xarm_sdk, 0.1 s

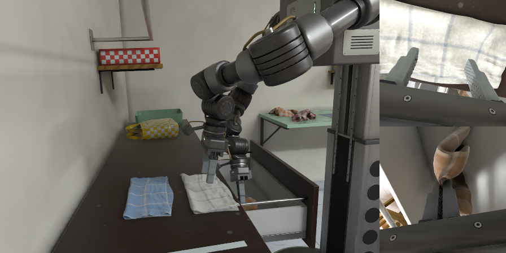R 350 15 677, 5 46 -89, 0 -89 -46, 3. L 506 165 856, 17 0 -99, 0 -100 0, 70. Base. Camera 641 912 1162, -11 -97 -20, -99 12 -4
right.set_servo_cartesian([349.9, 14.8, 677.3, -152.8, -2.3, -1.3])
right.set_gripper_position(23)
left.set_servo_cartesian([506.1, 164.8, 856.4, -179.8, -9.9, 0.0])
left.set_gripper_position(540)
base.move(0.0, 0.0, 0.0)

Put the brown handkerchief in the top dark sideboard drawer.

right.set_servo_cartesian([350.2, -6.7, 663.8, -144.6, -2.1, -1.6])
right.set_gripper_position(28)
left.set_servo_cartesian([506.2, 165.0, 856.5, -179.9, -9.9, 0.0])
